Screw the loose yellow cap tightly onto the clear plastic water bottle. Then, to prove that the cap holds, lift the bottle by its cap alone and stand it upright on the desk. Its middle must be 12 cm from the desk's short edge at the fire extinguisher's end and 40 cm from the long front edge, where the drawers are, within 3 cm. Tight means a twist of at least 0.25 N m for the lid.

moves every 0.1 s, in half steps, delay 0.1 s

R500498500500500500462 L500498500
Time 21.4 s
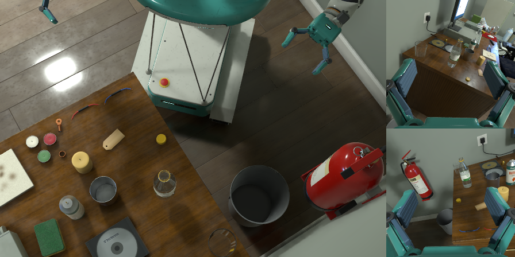C572 R434797427558507419420527446096e431738510 L584797395437507422423476560096e600735478

R506502495500498506500 L497502497
R512508489497498518500 L490508493
R521514479495494532500 L479516486499500498500
R530522469495490544500 L471524479
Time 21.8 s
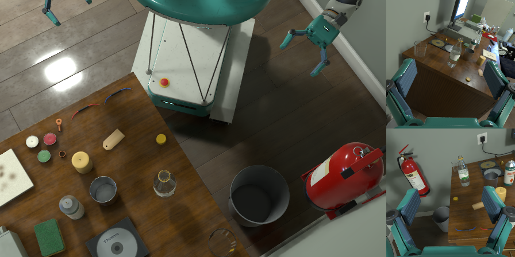C572 R436799426558511419419519445084e432738510 L582799394437507422423476560096e601736477

R538528461494486555500 L464532473497502497500
R542532458493482558500 L460538467497502497500
R542534458493476560500 L456540464497500495500
R542534458493472558500 L454540466497500495500
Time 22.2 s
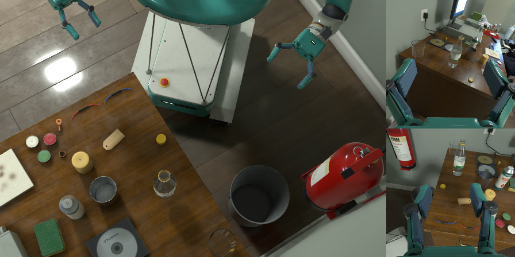C572 R444805417559532426426484435058e433737508 L574807387437507423423480561096e604739469

R542534456493470558500 L454540466497502495500
R545534455493468558500 L456542464497502495500
R545534455491464558500 L456542464497500495500
R542534456492460556500 L454540466497500497500
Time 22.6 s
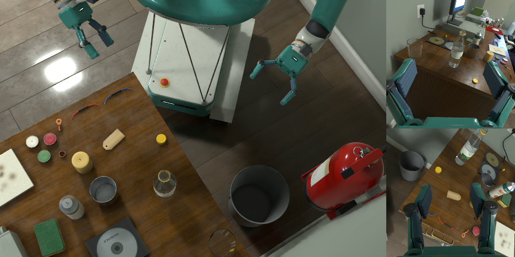C572 R454813407556554437458453422058e434738500 L564816379436508423423484562096e606746456

R542534456492460556500 L454540466497502497500
R544534457491458558500 L454540464497502495500
R544534457491454558500 L454540466497500495500
R543534454492452556500 L454540466497500495500
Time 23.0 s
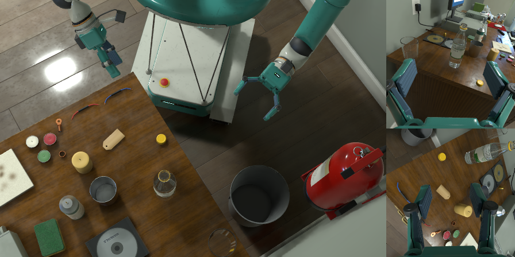C572 R463822397547573451508441420058e437739488 L553826371436508424424488563096e604754442

R543534454494450557500 L454542466497502495500
R545534455496448555500 L456542466497502497500
R545536455501444554500 L458542467497500497500
R543538454503442553500 L458542467497500495500
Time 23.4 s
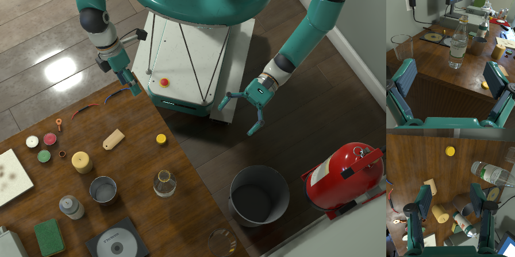C572 R473830387530588463560452436058e444743473 L543835363435508424424492564096e599763430

R543544452507440548500 L458546465497502495500
R545552453512438543500 L460548465497502495500
R548564451516438538500 L464548467497500495500
R548576451520438531500 L465548469497500495500
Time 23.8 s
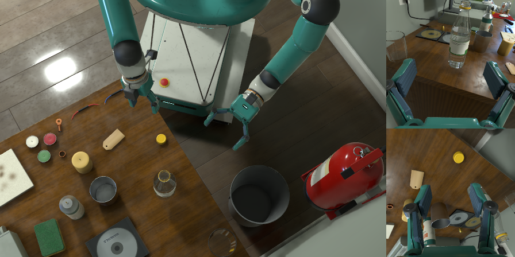C572 R483841376511597480594483471058e457753454 L534846355435508425424496565096e592773420

R544584457521444521500 L471546473497500497500
R535584465519456514500 L478540477497500497500
R526568474512468508500 L484530483
R520546483507480504500 L488518490499500498500
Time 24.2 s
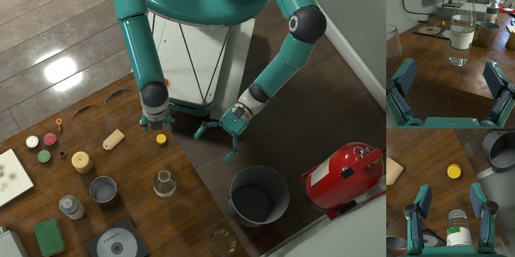C572 R491859367501600498600500508058e472777436 L528856349435508425425499566096e587784413

R511524491502490501500 L495508496
L498502499
R500498500
R499496502500500500500
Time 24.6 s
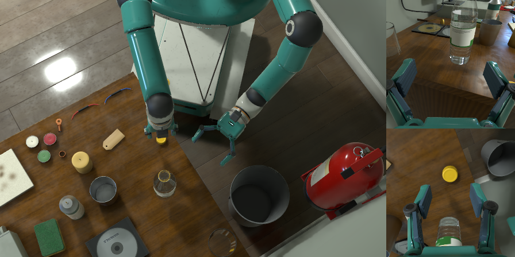C572 R493864365500600500599500515058e476787433 L527859348435509425425500566096e585787412

hold
hold
hold
hold
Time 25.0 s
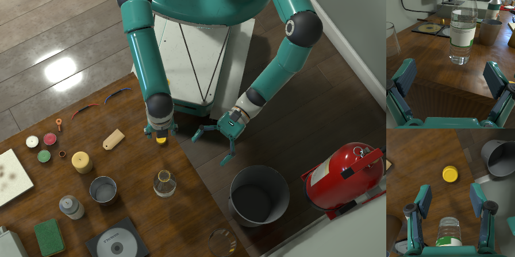C572 R493864365500600500599500515058e476787433 L527859348435509425424500566096e585787412

R500494500 L501494502
hold
L499494502
L499496502
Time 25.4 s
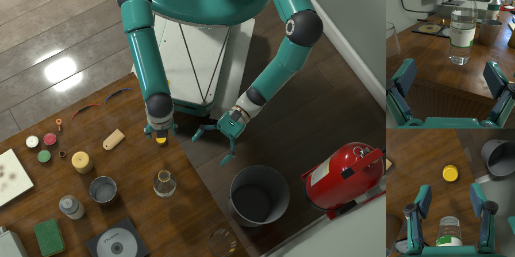C572 R493864365500600500599500515058e476787433 L527858348435509425424500566096e585787412

hold
R501500502
R501512502
R499528502500502500500
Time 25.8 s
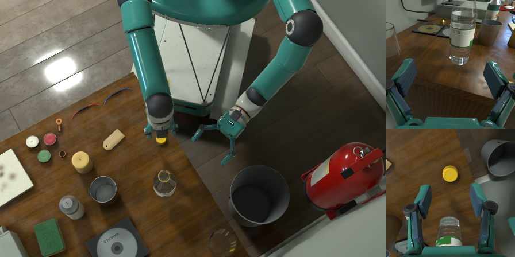C572 R493864365500600500599500515058e476787433 L527858348435509425424500566096e585787412

R499542502
R499548502
R499542502
R498530499
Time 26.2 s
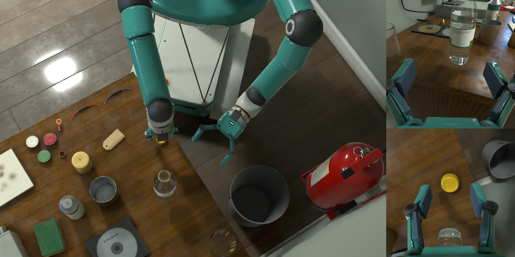C572 R493874366500600500599500514058e476791431 L527858348435509425424500566096e585787412

R500522500
R500516500500500500460
R501508502500500500460
R501500502500500500460
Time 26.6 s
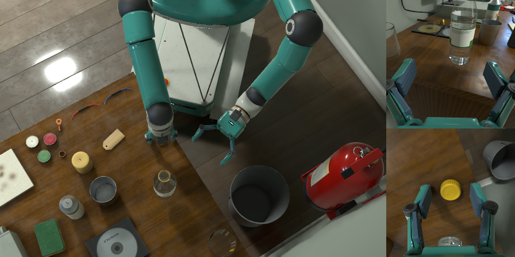C572 R493879365500600501599500514058e476795430 L527858348435509425424500566096e585787412

R499496502498500499460
R499496502500500500460
R499496502500500500468
hold
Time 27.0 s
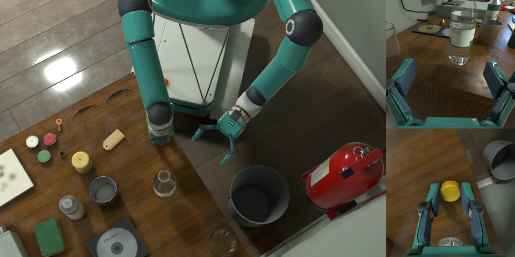C572 R493879365500600500599500514031e476795431 L527858348435509425424500566096e585787412

hold
R500492500
R500476500500496500500 L496498499
R499452502500490500500 L492498498
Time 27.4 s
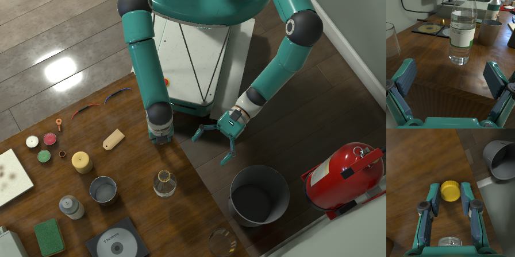C572 R493878365500600500599500514031e476795431 L527858348435509425424500566096e585787412

R496426505500480500500 L490498497
R494406505500470500500 L488498497
R492402506500460500500 L487498494
R490410505500454500500 L483500493
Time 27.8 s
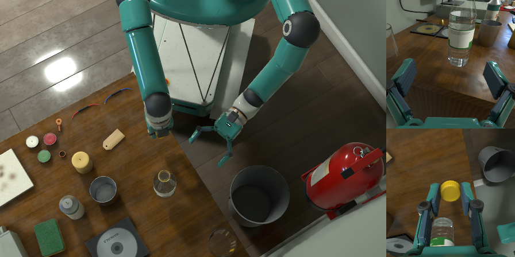C572 R492862366500600500595500532031e475786433 L524858347435509425425500566096e584787411

R490422507502452501500 L479500492
R490432507502450501500 L478500491
R488438505500450500500 L476500489
R488442505500450500500 L476500489
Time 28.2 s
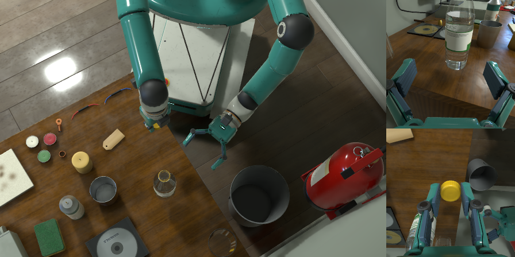C572 R490846367500600500577500564031e474777436 L520859345435509425425500566096e580788410

R490448507499450502500 L474500488
R490450507499450502500 L476502489
R490450505500450500500 L478500491
R490450505500450500500 L480498490
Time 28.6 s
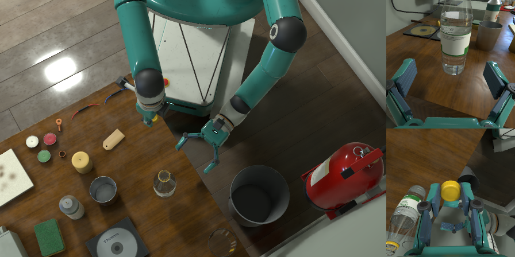C572 R487835368500600500547500588031e473773438 L514860342435509425425500566096e576790409

R490450505500450500500 L481500492
R490450505500452500500 L485500494
R490452505500454500500 L487498496
R492458506500458500500 L490498497
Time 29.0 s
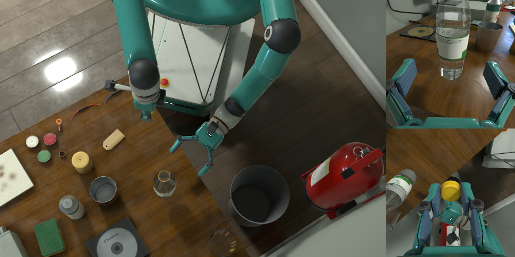C572 R485825369500600500512500599031e472770440 L510860340435509425425500566096e572792409

R494468505500468500500 L492498498
R497478503502478501500 L495498496
R499488504 L498498499
R499496502500498500500
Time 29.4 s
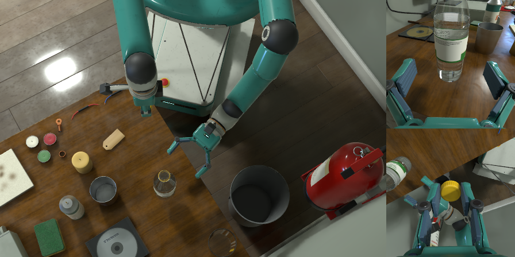C572 R484819369500600500491500600031e472770440 L509861339435509425424500566096e571792409

hold
hold
L489498488500502500500
L476498474
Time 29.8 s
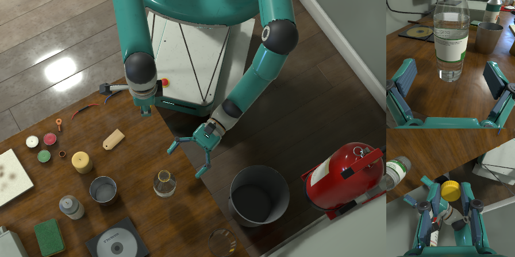C572 R484819369500600500490500600031e472770440 L509861339435509425425500566096e571792409

L462498458
L454498449
L458498452
L465496463
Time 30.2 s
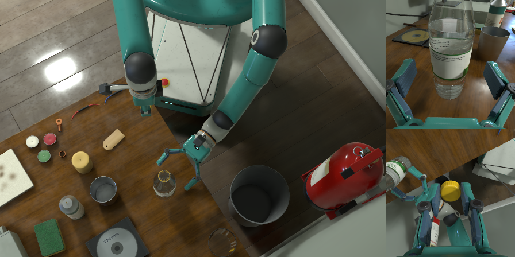C572 R483819369500600500491500600031e472770440 L500861329434509426425500567096e565797408

L475496472
L483496480500498500460
L493496490500498500460
L497498497500500500460
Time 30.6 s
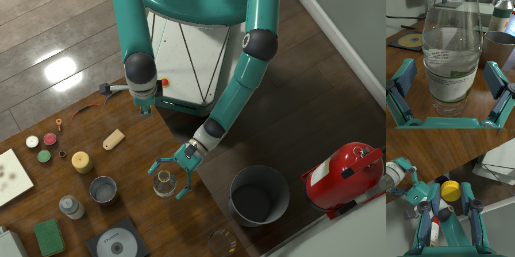C572 R483819369500600500491500600031e472770440 L495861323434509425425500566096e559802407

L499498502500500500460
L501496502500500500460
L501494502500500500460
L499496502500500500460
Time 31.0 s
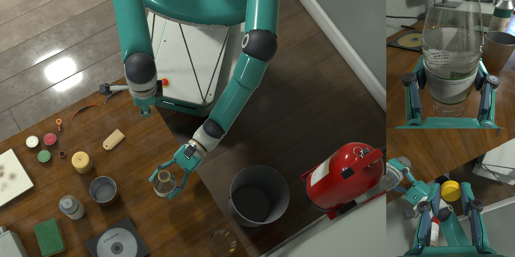C572 R483819369500600500491500600031e472770440 L495861323434509425425500566060e559802407

L499496502500500500490
R501496502500496500500 L499494504500500500490
R501496502500480500500 L497480512500502500490
R501496502500460500500 L493466523
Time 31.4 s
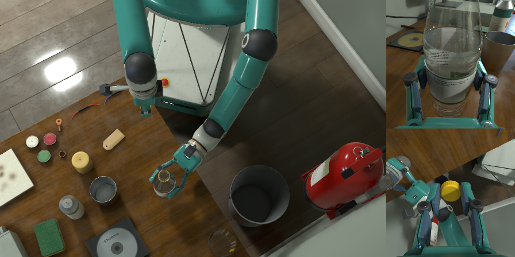C572 R484819369500600500487500599031e472770440 L495861323434509425425500566058e559802407

R499496502500446500500 L486460546498506501500
R499496502498438499500 L479468571498510499500
R499498502498432499500 L475482584500512500500
R501496502499426502500 L474490588499514502500
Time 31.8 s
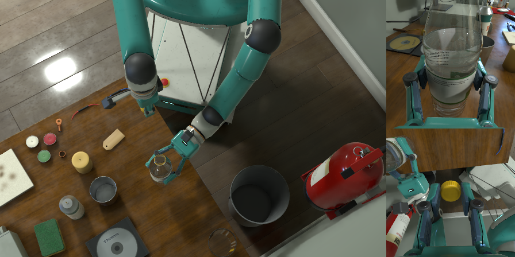C572 R483819369500600500448500585031e472770440 L491855335431509429428500570058e560793409

R501496502499424502500 L472498590499514502500
R501496502500426500500 L472502588500514500500
R499496502500428500500 L472506590498514499500
R499498502500434500500 L475508586498514501500
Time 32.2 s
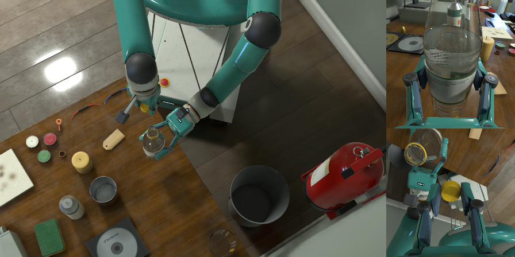C572 R484819369500600500410500544031e473770440 L486856354424509436435500576058e558787410

R501498502500442500500 L479512571499510502500
R501498502500452500500 L485512552500508500500
R499508502498472499500 L492514529
R499518502 L497512512
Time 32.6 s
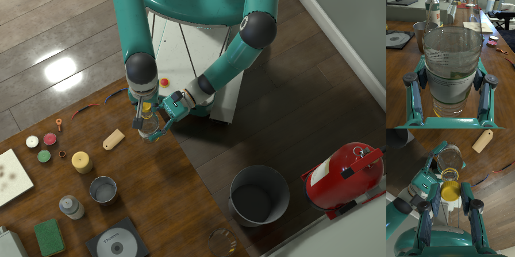C572 R484819369500600500400500506031e473770440 L482859367420509441441500581058e556787411

R499520502 L499506504
R502514501500500500500
R501506502
hold
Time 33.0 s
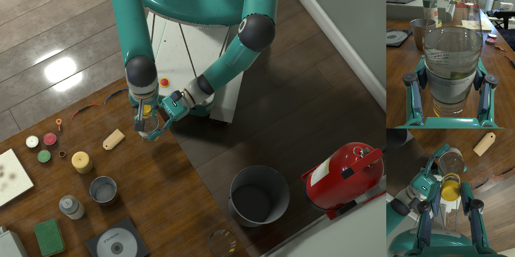C572 R484824369500600500400500504031e471769440 L481861368420509441441500581058e555789410

R499496502
hold
hold
R500500500
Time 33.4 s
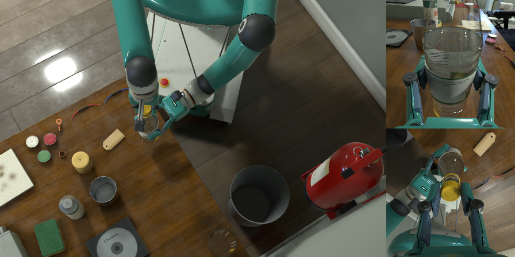C572 R484824369500600500400500504031e471769441 L481861368420509441441500581058e555789410

R498504499
R498506499
R499506502
R499508502
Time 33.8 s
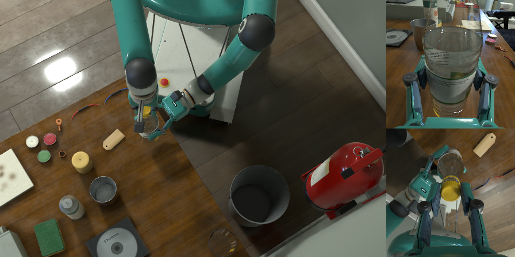C572 R483825369500600500400500504031e471769440 L481861368420509441441500581058e555789410

R499510502500504500500
R499510502500520500500
R499506502500544500500
R499502502500572500500
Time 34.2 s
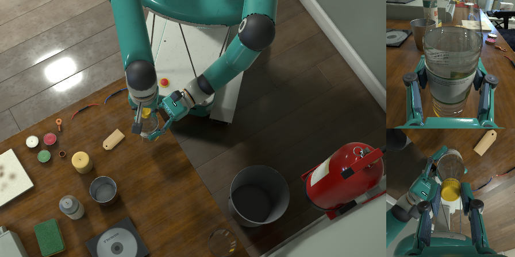C572 R483828369500600500401500515031e471770440 L481861368420509441441500581058e555789410

R500502500500594500500
R500502500500602500500
R500502500498604499500
R499502502498606499500
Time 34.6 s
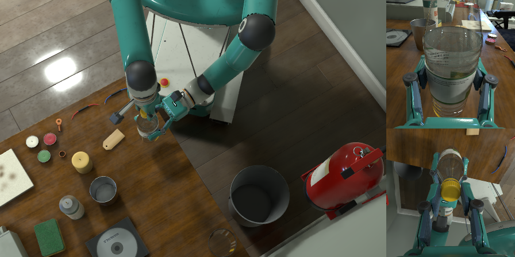C572 R483828369500600500433499574031e471770440 L481861368420509441441500581058e555789410

R500500500498606499500
R500500500498606499500
R500500500498606499500
R500500500498606499500
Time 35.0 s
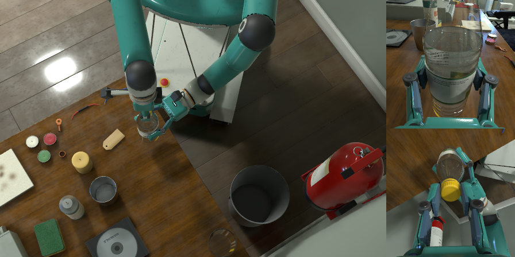C572 R483828369500600501506499600031e470770440 L481861368419509441441500581058e555789410

R500500500498606501500
R500500500499606502500
R500500500499604502500
R500500500499604502500
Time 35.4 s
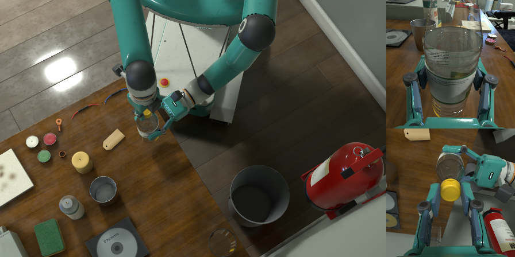C572 R483828369500600501575499566031e470770440 L481861368419509441441500581058e555789410

R500500500498606501500
R500500500499606502500
R499500502499606502500
R499500502499606502500
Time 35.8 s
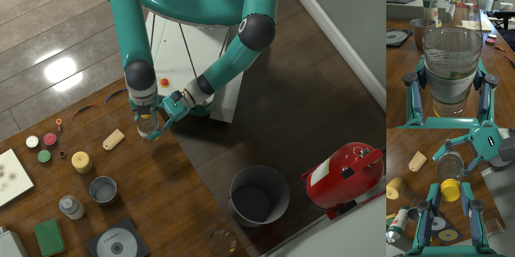C572 R483828369501600500600499494031e470769440 L481861368420509441441500581058e555789410

R499500502499606502500
R500500500501606502500
R500498500501604502500
R499498502501604502500
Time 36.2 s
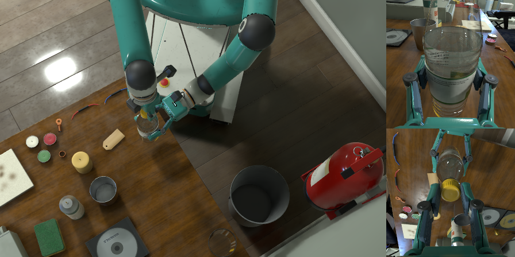C572 R483828369501600500566499425031e470769440 L481861368420509441441499581058e555789410

R499498502502604501500
R499498502502594501500
R499498502502582501500
R501498502502572501500 L502496501
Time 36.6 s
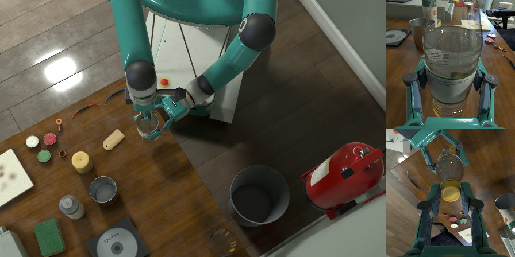C572 R483828369500600500500500400031e470769440 L481861368419509442442499581058e555789410

R499498502500560500500
R501498502500538500500
hold
hold
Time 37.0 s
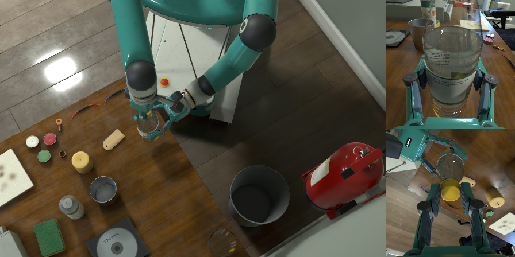C572 R483829369500600500467500406031e470769440 L481861368418509443443500582058e556789410

R500498500
hold
R500498500500516500500
R500498500500538500500
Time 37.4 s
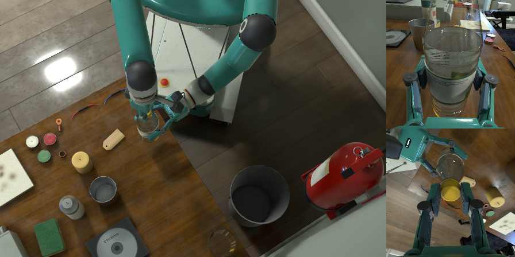C572 R483829369500600500466500406030e471770440 L481861368419509443442500582058e556789410

R500498500500554500500
R500498500498560499500
R499498502498548499500
R499498502500526500500
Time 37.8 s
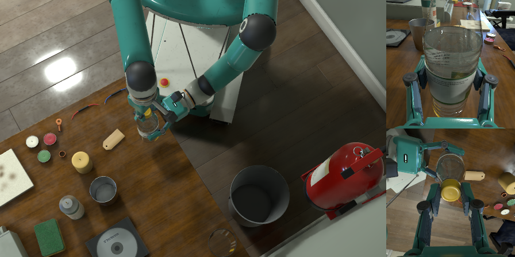C572 R483829369500600500435500424031e471770440 L481861368419509443442500582058e556789410

hold
hold
R501498502499502502527 L501498502500498500530
hold
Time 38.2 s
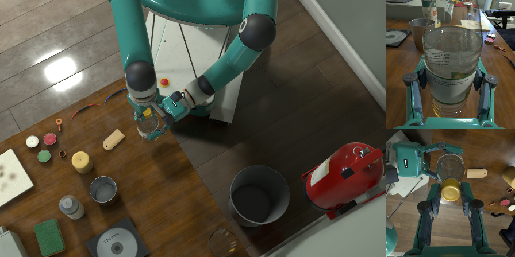C572 R483829369500600500431500428030e470770440 L481861368419509442442500581058e556789410

R500498500500502500500
hold
hold
R501496502
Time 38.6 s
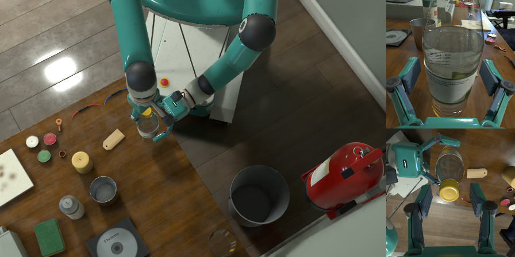C572 R483829369500600500430500428058e471770440 L481861368419509442441500581088e555789410

R501494502
R501480502
R497462503 L500494500
R481446513503500505500 L500480500
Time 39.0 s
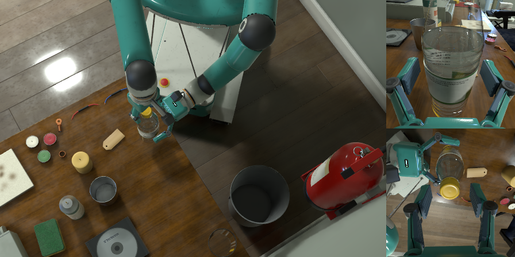C572 R483826369500600500430500429058e471770440 L481861368419509442441500581088e555789410

R463440527504500509500 L499462502501500498500
R442452541502500515500 L501444504501500496500
R426470553500500521500 L501430504501500496500
R419482557491500522500 L501422502504500495500
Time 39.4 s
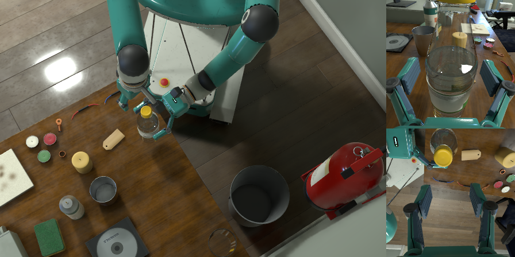C572 R473816375491600502430495429058e468763444 L482852368420511442441500581088e556782412

R417486555483498522500 L499422502504500495472
R420484554476498518500 L499422502504500495500
R427484549472498511500 L501428502504500495500
R432486547468496501500 L501442502
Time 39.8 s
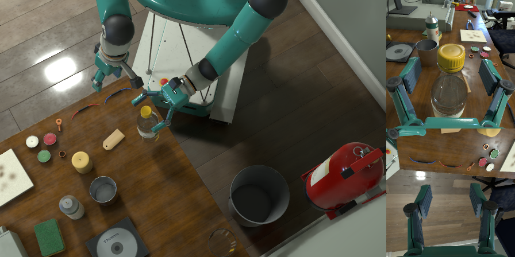C572 R456813387477597487433475430058e457747461 L481836368420516442441500581080e559766420

R438488542468496495500 L500460500502500499500
R446490536474496490500 L500478500
R456492531479496487500
R469492522485496487500
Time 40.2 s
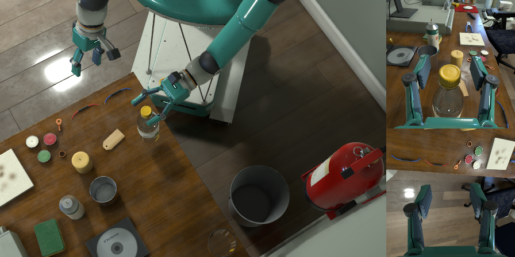C572 R443812395482592466433463435058e446738482 L482829368420518442441500581060e561759425

R480492517490498491500
R491496508495498496500
R497498503
R500498500500500500500
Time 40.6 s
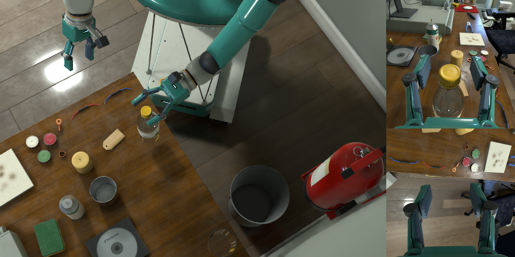C572 R439811398488590459433462436058e443736490 L482829368420517442441500581060e561759425

hold
hold
hold
R501498502
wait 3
L500498500500500500460
L500496500500500500460
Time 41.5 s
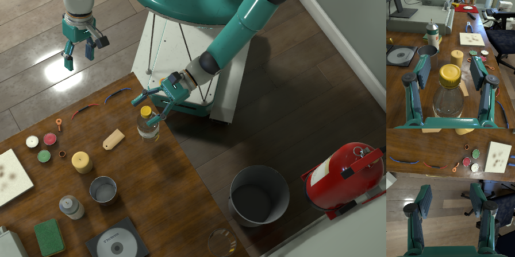C572 R439811398488590459432462437058e443736490 L482829368420517442441500581060e561759425

L499496502500500500460
L499496502498500499460
L501498502498500499460
L502498501500500500467
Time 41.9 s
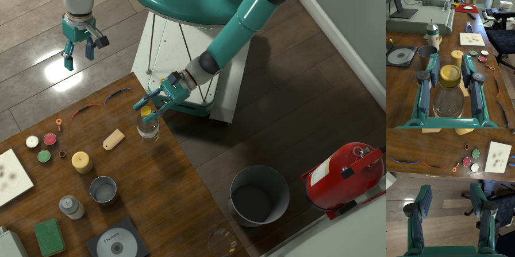C572 R439811398488590459432462437058e443736490 L481829368420517442441500581030e561759425

hold
hold
L499490502
L499474502
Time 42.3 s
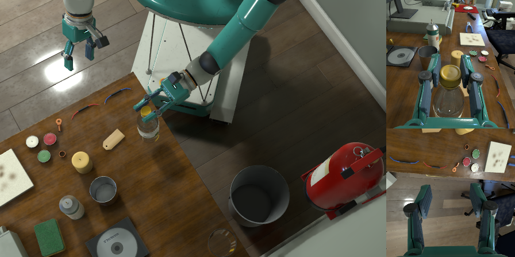C572 R439811398488590459432462437058e443736490 L482829368420517442441500581029e561759425

L501450498
L503426497
L507418483500498500500
L512424460500494500500
